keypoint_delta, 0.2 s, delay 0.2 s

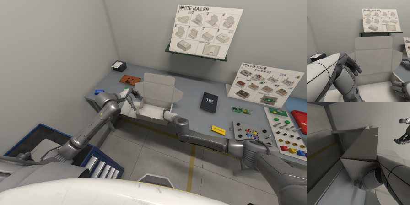R 134 720 475, 34 63 70, -91 4 41, 6, tips 18 46 134, 24 67 134, 6 68 134, -11 68 131. L -108 564 490, 60 79 9, -11 20 -97, 84, tips 7 23 128, 25 -77 135, 6 -77 135, -12 -78 132. Base. Head 10 50. Camera 1550, 0 77 64, 100 0 0

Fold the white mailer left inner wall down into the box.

R500505498496497506506496501t501516494i499496498m500498500r500497499 L389511504509493503499501496t500500500i500500500m500500500r500500500 B500500500 E500500
